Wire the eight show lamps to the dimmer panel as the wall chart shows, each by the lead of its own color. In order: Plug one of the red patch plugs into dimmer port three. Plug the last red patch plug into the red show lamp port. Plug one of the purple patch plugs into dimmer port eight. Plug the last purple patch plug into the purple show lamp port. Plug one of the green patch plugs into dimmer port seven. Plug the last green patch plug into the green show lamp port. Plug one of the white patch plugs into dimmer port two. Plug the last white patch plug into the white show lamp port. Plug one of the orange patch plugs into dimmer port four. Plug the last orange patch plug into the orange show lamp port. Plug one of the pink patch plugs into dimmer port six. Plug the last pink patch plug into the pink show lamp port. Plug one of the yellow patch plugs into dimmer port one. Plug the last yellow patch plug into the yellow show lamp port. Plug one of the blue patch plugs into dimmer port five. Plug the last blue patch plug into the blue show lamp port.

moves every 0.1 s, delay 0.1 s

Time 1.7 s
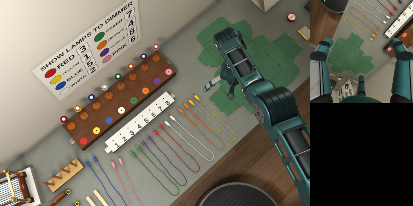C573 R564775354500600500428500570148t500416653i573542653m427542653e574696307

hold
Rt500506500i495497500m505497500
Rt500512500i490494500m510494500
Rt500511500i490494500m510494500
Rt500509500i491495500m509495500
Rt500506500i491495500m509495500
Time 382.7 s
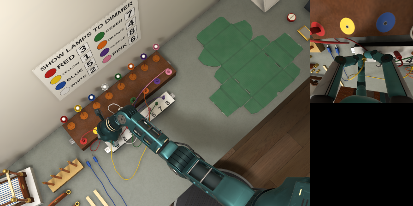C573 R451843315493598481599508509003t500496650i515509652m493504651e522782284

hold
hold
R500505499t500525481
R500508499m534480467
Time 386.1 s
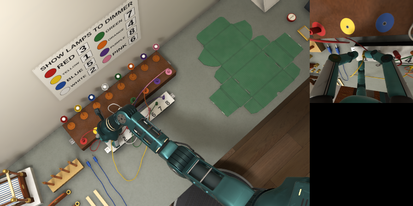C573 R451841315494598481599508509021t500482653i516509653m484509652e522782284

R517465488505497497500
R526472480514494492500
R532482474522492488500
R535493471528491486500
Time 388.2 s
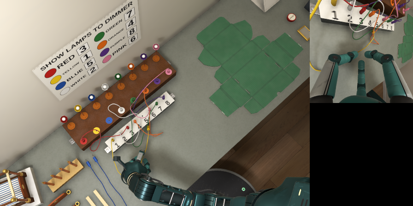C573 R484838295518577562594468513021t500481653i516509652m484509652e551808247

R508504518500494501500
R507504518500494500500
R507504518500494500500
R507504518500494500500
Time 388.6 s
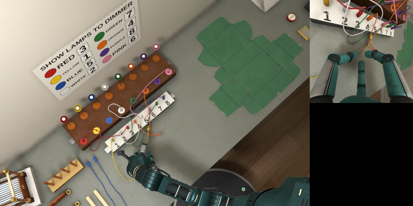C573 R487839303512577563592468521023t500481653i517510652m483510652e555809248

R507504517500494500500
R505505513
R503508508
R501509506
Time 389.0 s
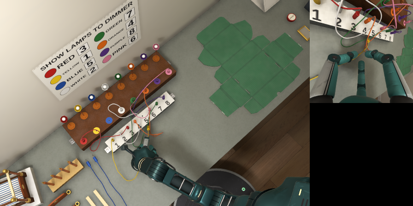C573 R489841309508577563591468527023t500481653i517510652m483510652e557809249

R500509506
R500509506
R501509505
hold
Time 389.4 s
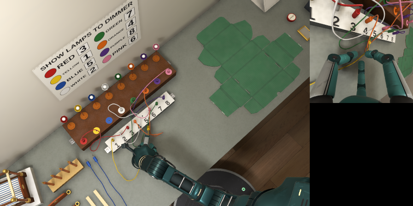C573 R489845312508577563591468527023t500481653i517510652m483510652e558809249

hold
R500500500
Rt500505500i496498500m504498500
hold
Rt500505500i496497500m504497500
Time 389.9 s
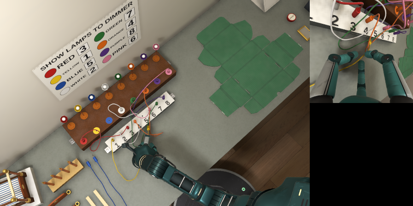C573 R490846312508577563591468527019t500483653i516509653m484509653e558809249

Rt500505500i495497500m505497500
Rt500505500
Rt500505500i495497500m505497500
Rt500505500i495497500m505497500
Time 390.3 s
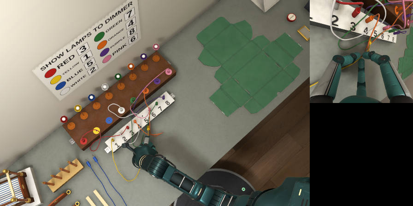C573 R490846312508577563591468527007t500489653i511506653m489506653e558809249

Rt500505500i495497500m505497500
Rt500506499i495497499m505497499
Rt500507499i494497499m506496499
Rt500508499i494496499m507496499
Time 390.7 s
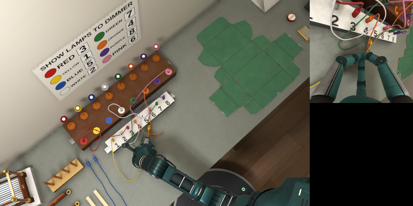C573 R490846312508577563591468527000t500492654i507504653m492504654e558809249

Rt500503498
Rt500510495i491495495m510494494
Rt500516492i484491490m517490489
Rt500520489i479488485m522487484
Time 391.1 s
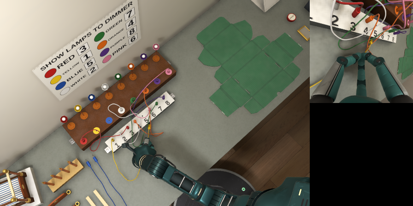C573 R490846312508577563591468527000t500493654i505503654m494504655e558809249

hold
Rm521488485
hold
hold
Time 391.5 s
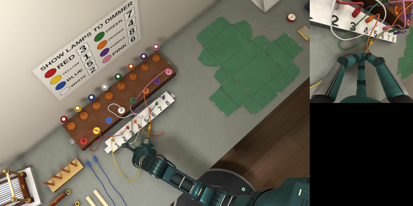C573 R490846312508577563591468527000t500493655i505503654m494504655e558809249

R500493503498499501500
R500487505496499501500
R500483507494500501500
R500483507494500500500
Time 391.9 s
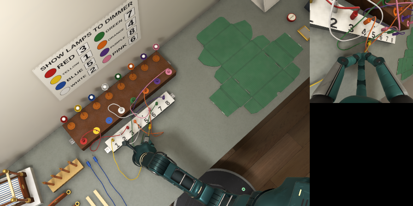C573 R490843313507579561591470529000t500493655i505503654m494504655e557809250

R501480509496500500500
R501477510
R501476510
R501476509
